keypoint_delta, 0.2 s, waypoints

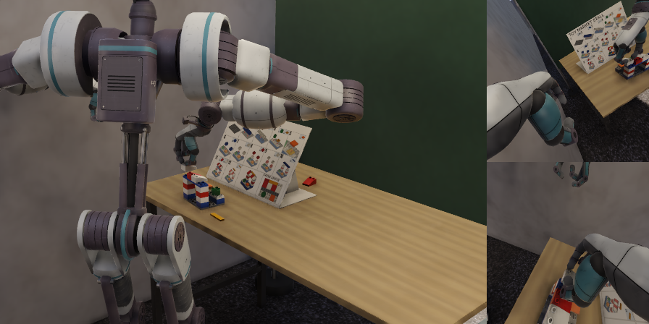R -207 697 2044, -9 99 -9, -56 2 83, 8, tips 25 37 133, 27 76 136, 9 56 78. L -509 585 2220, 4 99 -12, -83 -3 -55, 23, tips 24 -28 133, 25 -88 135, 8 -55 93. Base. Camera 826, 0 32 95, 100 0 0

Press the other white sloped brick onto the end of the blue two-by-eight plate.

R500506497495500508505500494t501510496i501491496m500500501 L500500500496500498504501503t500500500i500500500m500500500 B500500500
